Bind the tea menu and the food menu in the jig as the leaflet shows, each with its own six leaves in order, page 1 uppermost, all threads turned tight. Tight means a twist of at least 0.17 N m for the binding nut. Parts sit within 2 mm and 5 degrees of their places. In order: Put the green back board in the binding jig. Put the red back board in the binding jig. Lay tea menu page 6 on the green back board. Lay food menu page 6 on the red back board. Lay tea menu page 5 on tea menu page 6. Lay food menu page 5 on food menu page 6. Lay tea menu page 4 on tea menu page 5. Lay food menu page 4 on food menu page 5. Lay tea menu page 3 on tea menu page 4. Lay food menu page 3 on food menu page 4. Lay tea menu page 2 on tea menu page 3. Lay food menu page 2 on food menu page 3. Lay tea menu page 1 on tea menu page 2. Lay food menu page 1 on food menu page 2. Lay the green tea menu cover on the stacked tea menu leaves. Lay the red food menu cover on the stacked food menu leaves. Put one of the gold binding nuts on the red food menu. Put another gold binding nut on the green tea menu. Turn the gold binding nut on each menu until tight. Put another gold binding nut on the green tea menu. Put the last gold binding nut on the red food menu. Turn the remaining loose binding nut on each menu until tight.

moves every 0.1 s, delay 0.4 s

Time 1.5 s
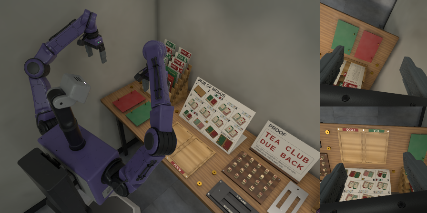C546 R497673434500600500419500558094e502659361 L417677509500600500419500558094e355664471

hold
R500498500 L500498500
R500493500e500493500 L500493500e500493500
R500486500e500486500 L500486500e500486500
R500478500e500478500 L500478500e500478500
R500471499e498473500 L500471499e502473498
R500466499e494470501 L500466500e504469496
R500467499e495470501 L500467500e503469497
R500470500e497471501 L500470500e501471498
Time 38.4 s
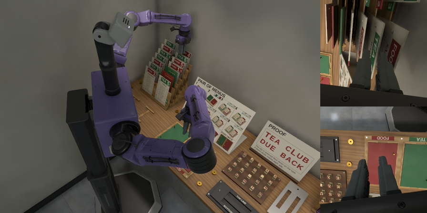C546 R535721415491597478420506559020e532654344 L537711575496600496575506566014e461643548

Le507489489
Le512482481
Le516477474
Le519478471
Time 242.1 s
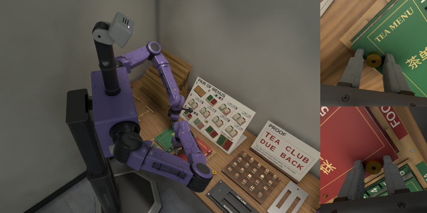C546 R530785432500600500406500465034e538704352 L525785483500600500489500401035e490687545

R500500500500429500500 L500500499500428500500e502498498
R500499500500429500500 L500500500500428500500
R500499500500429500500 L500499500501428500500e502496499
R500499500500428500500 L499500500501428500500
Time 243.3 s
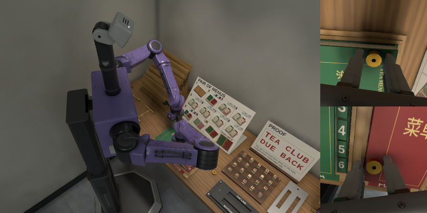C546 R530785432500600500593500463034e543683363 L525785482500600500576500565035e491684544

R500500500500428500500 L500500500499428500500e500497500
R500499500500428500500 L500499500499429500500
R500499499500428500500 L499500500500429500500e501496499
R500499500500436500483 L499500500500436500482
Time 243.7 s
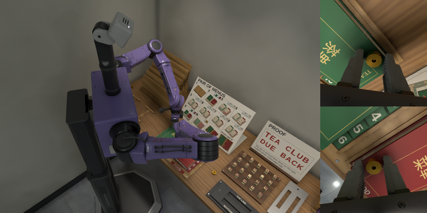C546 R530785432500600500591500541034e543677368 L525785482500600500505500600035e492683543

R500500500500473500500 L500500500500472500500e500501500
R500500500500516500500 L500499500500516500500
R500500500500551500500 L500500500500550500500e498505502
R500500500500566500492 L500500500500566500492
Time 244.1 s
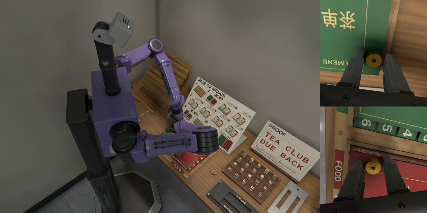C546 R530785432500600500534500594034e543672373 L525785483500600500432500573035e493681543

R500500500500571500500 L500500500500571500500e498506502
R500500500500571500500 L500500500500572500500
R500500500500572500500 L500500500500572500500e498506503
R500500500501572500500 L500500500500572500500
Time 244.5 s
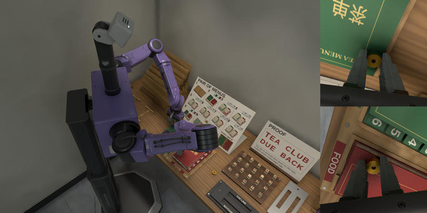C546 R530785432500600500527500596023e543671373 L525785483500600500427500569024e493681542

R500500500501572500500e501521482 L500500500500572500500e498505504
R500500500501572500500 L500500500500572500500
R500500500500572500500 L500500500500572500500
R500500500500572501500e499513491 L500500500500572500500e498505502
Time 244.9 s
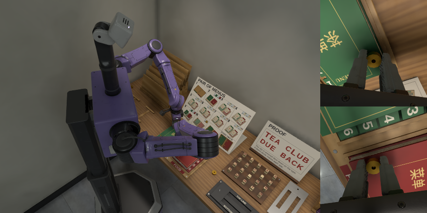C546 R530785432500600500588500548023e543676369 L525785483500600500498500600024e492683543

R500500500500572501500e498519485 L500500499500572500500
R499500500500571500500 L500500499500571500500
R499500500500571500500e498516490 L500500499500571500500e498505502
R499500500500571500500e496522487 L500500499500572500500
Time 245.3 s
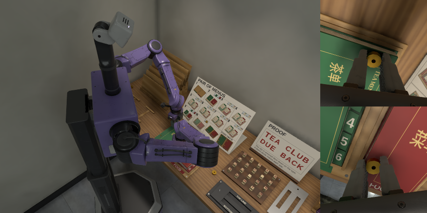C546 R530785432500600500595500470023e543683363 L525785483500600500570500571024e491684544

R500500499500572500500 L500500500500572500500
R500500499500572500500 L500500500500572500500e498505501
R500500499500572500500 L500500500500572500500
R500500500500572500500 L500500500500572500500e497506502
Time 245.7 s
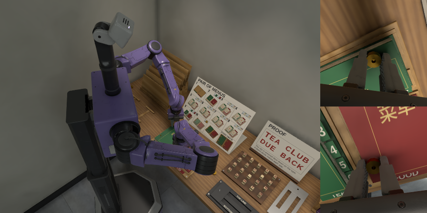C546 R530785432500600500545500411023e543689360 L525785483500600500600500499024e491685544

R500500500500572500500 L500500500500572500500
R500500500500572500500 L500500500500572500500e498503502
R500500500501572500500 L499500500500572500500
R500500500501568500500 L499500500500568500500e498505501
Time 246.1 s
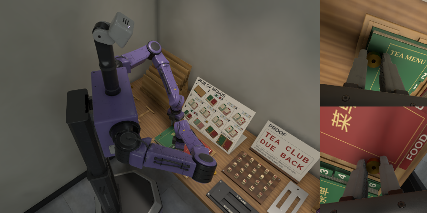C546 R530785432500600500467500406023e541696356 L525785483500600500569500427024e490686545

R500500500500549500500 L499500500500549500500
R500500500500528500500 L500500500500528500500
R500500500500511500504
hold
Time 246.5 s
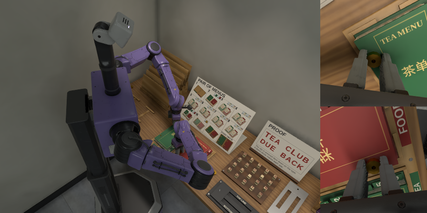C546 R530785432500600500409500458023e539703353 L525785482500600500496500400024e490687545

hold
hold
hold
hold
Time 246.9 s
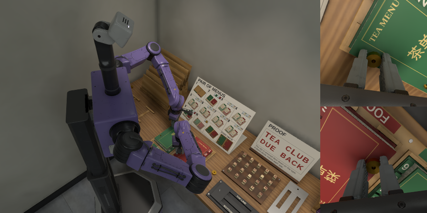C546 R530785432500600500400500500023e537706351 L525785482500600500454500411024e489688546

R500500500500477500511 L500500500500478500510
R500500500500455500500 L500500500500455500500e501499499
R500500500500437500500 L500500500500437500500
R500500500500431500500 L500500500500430500500e501499499
R500500500500429500500 L500500500500429500500
R500500500500428500500 L500500500500428500500e501496500
